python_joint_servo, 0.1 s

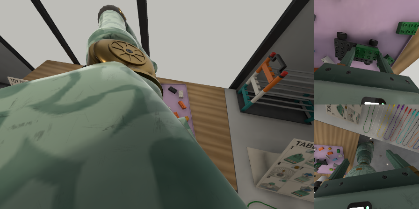R joints 128 34 -97 105 -98 116 -148, 390 -132 521, 0 0 -100, 0 -100 0, 110. L joints 65 92 -124 87 105 -32 -17, 180 604 59, 1 1 -100, 28 96 1, 62. Torso joints 421. Base. Head 73 55. Camera 60 67 687, 17 55 -82, 96 -29 0
right.servo_j([2.231, 0.591, -1.698, 1.835, -1.713, 2.026, -2.585])
right.gripper.move(0.110)
left.servo_j([1.134, 1.601, -2.162, 1.522, 1.829, -0.553, -0.293])
left.gripper.move(0.062)
torso.move(0.421)
base.move(0.000, 0.000, 0.000)
head.move(1.277, 0.962)

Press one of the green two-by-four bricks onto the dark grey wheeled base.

right.servo_j([2.232, 0.585, -1.698, 1.830, -1.712, 2.027, -2.585])
left.servo_j([1.124, 1.578, -2.175, 1.503, 1.850, -0.528, -0.313])
left.gripper.move(0.052)
